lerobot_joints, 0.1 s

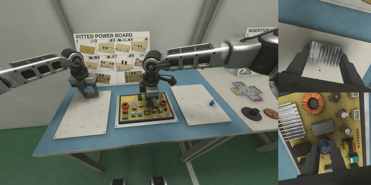R joints 96 24 -106 98 -87 75 -20, 428 -63 53, 0 0 -100, -100 -5 0, 20. L joints 80 44 -87 83 -97 85 -137, 510 247 32, 0 0 -100, 6 -100 0, 57. Torso joints 405. Base. Head -2 46. Camera 120 -3 430, 70 -3 -72, -4 -100 0
{"right_j1.pos": 96.0, "right_j2.pos": 23.6, "right_j3.pos": -106.4, "right_j4.pos": 98.4, "right_j5.pos": -86.6, "right_j6.pos": 75.4, "right_j7.pos": -19.5, "right_grip.pos": 19, "left_j1.pos": 79.7, "left_j2.pos": 43.5, "left_j3.pos": -87.1, "left_j4.pos": 82.7, "left_j5.pos": -96.9, "left_j6.pos": 85.1, "left_j7.pos": -137.3, "left_grip.pos": 52, "t1.pos": 405.4, "forward.pos": 0.0, "left.pos": 0.0, "turn_left.pos": 0.0, "pan.pos": -2.4, "tilt.pos": 45.7}

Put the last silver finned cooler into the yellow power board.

{"right_j1.pos": 95.8, "right_j2.pos": 23.5, "right_j3.pos": -106.6, "right_j4.pos": 98.2, "right_j5.pos": -86.7, "right_j6.pos": 75.3, "right_j7.pos": -19.5, "right_grip.pos": 0, "left_j1.pos": 79.5, "left_j2.pos": 43.4, "left_j3.pos": -87.2, "left_j4.pos": 82.6, "left_j5.pos": -97.0, "left_j6.pos": 84.9, "left_j7.pos": -137.4, "left_grip.pos": 43, "t1.pos": 405.3, "forward.pos": -0.2, "left.pos": 0.0, "turn_left.pos": 0.0, "pan.pos": -2.4, "tilt.pos": 45.7}
